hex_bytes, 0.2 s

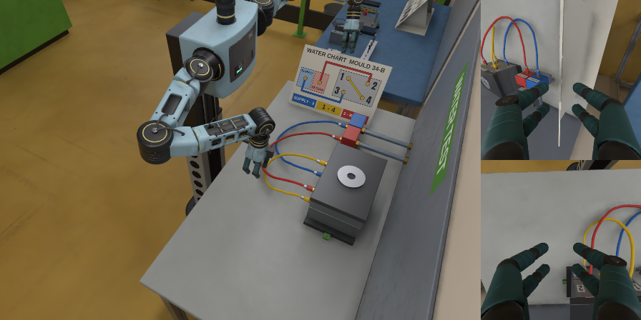R 45 900 714, -3 100 2, 50 0 87, 35, tips 19 -26 131, 19 26 131, -19 25 131, -19 -26 131. L 497 877 1401, -6 86 -51, 41 49 77, 34, tips 19 25 131, 19 -25 131, -19 -25 131, -19 26 131. Base. Camera 1981, -1 77 64, 100 1 0

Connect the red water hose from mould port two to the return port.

800800800800800800B1280080080080080080080080080080080080082A7FB8E6800800800CA88007B480080083D80180083D8018007C3801800800800
